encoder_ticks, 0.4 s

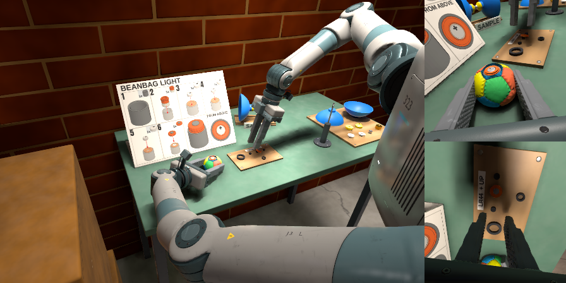R joints 21 99 -51 134 -109 48 10, 377 -456 64, 23 14 -96, -56 83 -1, 29. L joints 60 -9 -92 48 -34 51 -98, 511 -348 21, -40 -87 -31, -91 42 0, 56. Torso joints 793. Base. Camera 376 406 616, 16 -82 -55, -98 -20 2
2289,3172,1471,3573,808,2596,2164,29,2727,1947,1004,2590,1659,2628,929,56,793,0,0,2048

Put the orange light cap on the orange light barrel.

2277,3257,1338,3581,701,2413,2268,29,2726,1946,1004,2588,1659,2628,929,55,793,0,0,2048
